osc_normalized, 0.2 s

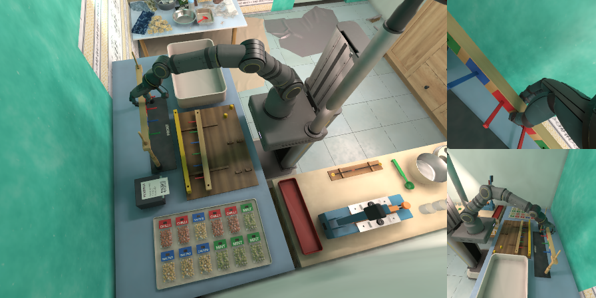R 670 -68 243, 10 -8 -99, 99 2 10, 21, tips 13 23 105, 17 57 105, 4 57 105. Base. Camera 492 569 1001, -13 -42 -90, -97 23 3

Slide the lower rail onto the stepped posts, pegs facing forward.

[0.003, 0.002, -0.166, 0.002, 0.014, -0.001, 0.84, 0.000, 0.000, 0.000, 0.000, 0.000, 0.000, 0.000, 0.000, 0.000, 0.000, 0.000, 0.000]
